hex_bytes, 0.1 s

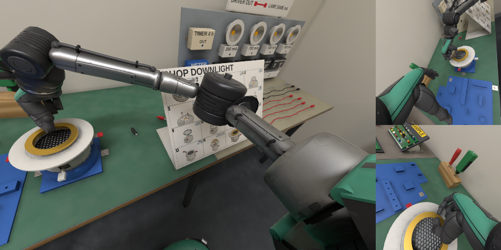R -335 297 243, -1 98 -19, -85 9 53, 2, tips 19 33 107, 19 56 108, 6 45 63, -10 42 56, -22 41 51. L -499 138 62, 0 100 0, -31 0 -95, 96, tips 15 12 123, 24 -106 124, 6 -107 125, -10 -41 66, -21 -39 59. Base. Head -28 32. Camera 1190, 8 70 71, 99 -12 0

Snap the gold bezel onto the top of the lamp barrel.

7F97FE815800800800FFF800800800800800800800800800800800800800800800800800800800800800000800800800800800800800800800800800800800800800800800800800800
